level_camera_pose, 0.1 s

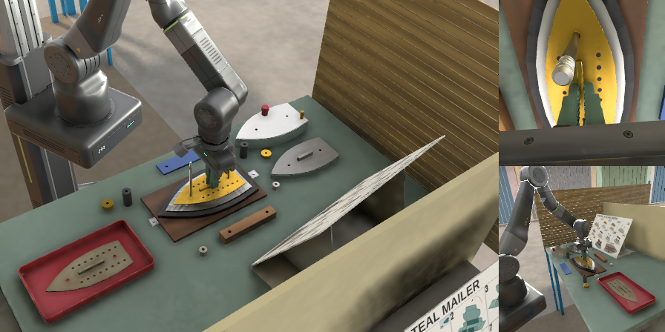R -19 990 952, 0 100 0, -60 0 80, 5. Base. Camera 1036, 5 70 71, 100 -7 0
R495747488500600500440500580005 B500500500

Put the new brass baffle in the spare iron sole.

R495749488500600500440500580000
